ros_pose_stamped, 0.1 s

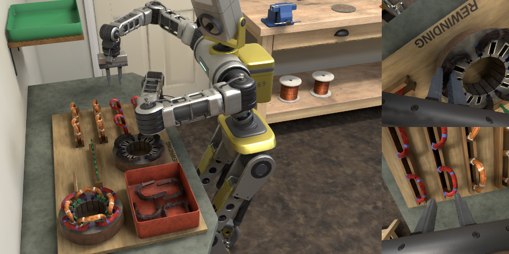R 404 -284 172, 0 0 -100, 100 2 0, 32. L 307 -6 80, 12 12 -99, 69 71 17, 11. Base. Camera 509 1409 1028, -20 -81 -54, -97 25 -1
right_pose: {position: {x: 0.4044, y: -0.2838, z: 0.1724}, orientation: {x: 0.699, y: 0.715, z: -0.001, w: 0.001}}
right_gripper: {position: 0.0323}
left_pose: {position: {x: 0.3066, y: -0.0059, z: 0.0805}, orientation: {x: 0.374, y: 0.924, z: 0.079, w: 0.031}}
left_gripper: {position: 0.0107}
base: {forward: 0.0000, left: 0.0000, turn_left: 0.000}

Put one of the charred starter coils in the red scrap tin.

right_pose: {position: {x: 0.4044, y: -0.2837, z: 0.1722}, orientation: {x: 0.699, y: 0.715, z: -0.001, w: 0.001}}
left_pose: {position: {x: 0.3066, y: -0.0059, z: 0.0945}, orientation: {x: 0.374, y: 0.924, z: 0.079, w: 0.031}}
left_gripper: {position: 0.0001}
base: {forward: -0.0002, left: 0.0000, turn_left: 0.000}
